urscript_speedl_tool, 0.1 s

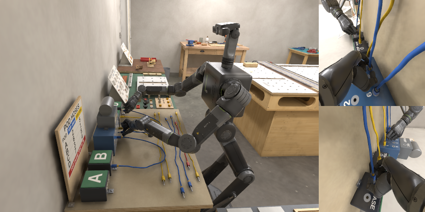R -239 748 1434, -78 62 -9, 12 2 -99, 3, tips 19 34 106, 19 59 107, 7 45 63, -10 43 56, -22 42 51. L -208 748 1128, -76 65 -5, 5 -2 -100, 2, tips 19 -35 105, 19 -58 107, 6 -46 62, -10 -44 56, -22 -42 51. Base. Camera 784, 2 43 90, 100 -5 0

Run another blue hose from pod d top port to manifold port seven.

speedl(in_tool([-0.001, -0.004, -0.001, 0.02, -0.07, 0.04]), a=5) # right
rq_move(255) # right
set_thumb([0.000, 0.000, 0.000]) # right
set_index([0.000, 0.000, 0.000]) # right
set_middle([0.000, 0.000, 0.000]) # right
set_ring([0.000, 0.000, 0.000]) # right
set_little([0.000, 0.000, 0.000]) # right
speedl(in_tool([0.000, 0.000, 0.000, -0.01, -0.10, -0.01]), a=5) # left
rq_move(255) # left
set_thumb([0.000, 0.000, 0.000]) # left
set_index([0.000, 0.000, 0.000]) # left
set_middle([0.000, 0.000, 0.000]) # left
set_ring([0.000, 0.000, 0.000]) # left
set_little([0.000, 0.000, 0.000]) # left
set_base([0.002, 0.000, 0.01])
